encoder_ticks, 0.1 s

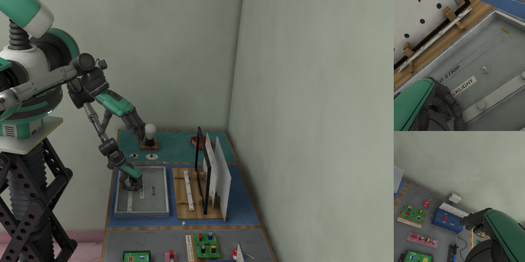R joints 108 72 -87 127 -104 82 -124, 422 -221 471, 0 0 -100, 100 0 0, 96, tips 15 -12 123, 21 106 124, 4 106 125, -13 107 122, -28 104 102. L joints 0 40 -50 107 -7 -65 78, 327 170 1, -7 -3 -100, -96 -27 8, 0, tips 17 -39 106, 20 -52 106, 6 -43 74, -10 -40 66, -21 -39 59. Torso joints 422. Base. Camera 779 -1264 1015, -12 89 -43, 98 17 7
3280,2864,1063,3495,869,2982,639,96,15,-12,123,21,106,124,4,106,125,-13,107,122,-28,104,102,2048,2509,1484,3269,1967,1311,2932,0,17,-39,106,20,-52,106,6,-43,74,-10,-40,66,-21,-39,59,422,0,0,2048

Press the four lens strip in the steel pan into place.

3280,2863,1063,3494,870,2983,639,96,15,-12,123,21,106,124,4,106,125,-13,107,122,-28,104,102,2041,2505,1484,3283,1930,1290,2947,12,17,-27,107,16,-69,108,6,-44,74,-10,-40,66,-21,-40,59,421,0,0,2048
